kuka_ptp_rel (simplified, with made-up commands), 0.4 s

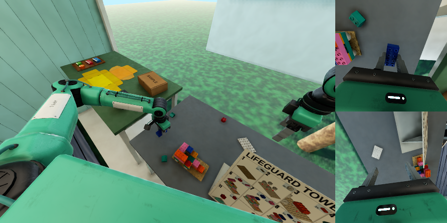R joints 78 66 -61 125 96 -108 1, 450 -322 321, 0 -1 -100, -84 54 -1, 80. L joints 79 42 -100 117 74 -78 42, 474 151 85, 0 0 -100, 58 81 0, 30. Torso joints 619. Base. Head 15 48. Camera 131 20 669, 65 17 -74, 26 -97 0

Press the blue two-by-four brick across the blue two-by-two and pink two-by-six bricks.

R: PTP_REL {A1 0.02, A2 -0.02, A3 0.00, A4 0.03, A5 0.02, A6 -0.02, A7 0.05}
L: PTP_REL {A1 3.66, A2 -7.43, A3 1.51, A4 2.24, A5 3.92, A6 -3.29, A7 -18.91}
L: GRIP(20.8)
